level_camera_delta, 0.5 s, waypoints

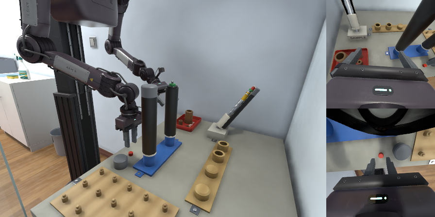R -123 361 582, 0 100 0, -52 0 -85, 32. L 41 250 807, 61 57 -54, -66 0 -75, 110. Base. Camera 420, 1 34 94, 100 -3 0

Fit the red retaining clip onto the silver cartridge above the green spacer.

R497551501 L500500500 B500500500
